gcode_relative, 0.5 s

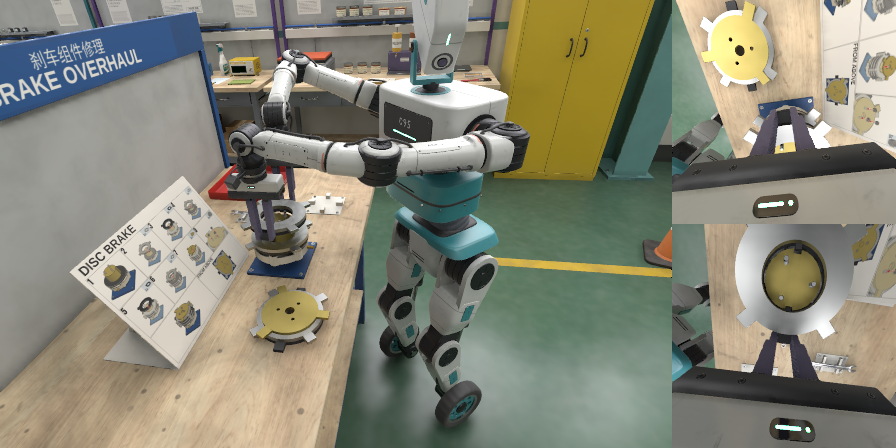R 441 -181 154, 0 0 -100, 78 -63 0, 24. L 562 -31 155, -1 0 -100, 78 -63 -1, 24. Base. Camera 767 798 707, -37 -75 -54, -88 47 -6

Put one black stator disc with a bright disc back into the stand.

T1 G91 G1 X0.3 Y-1.2 Z-7.0 A0.0 B0.0 C0.0 S0.0
T2 G91 G1 X-0.6 Y-0.2 Z-7.1 A0.0 B0.0 C0.0 S0.0
